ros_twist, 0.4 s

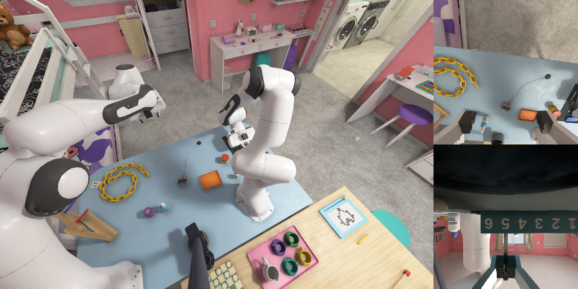R 292 -522 67, -93 11 -35, -12 -99 0, 4. L 619 -63 302, 0 0 -100, 0 -100 0, 80. Camera -98 -39 904, 50 -32 -81, -54 -84 0

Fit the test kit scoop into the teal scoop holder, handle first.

right_twist: {linear: {x: 0.001, y: -0.001, z: -0.010}, angular: {x: 0.00, y: 0.00, z: 0.00}}
right_gripper: {position: 0.000}
left_twist: {linear: {x: 0.000, y: 0.000, z: 0.000}, angular: {x: 0.00, y: 0.00, z: 0.00}}
left_gripper: {position: 0.080}
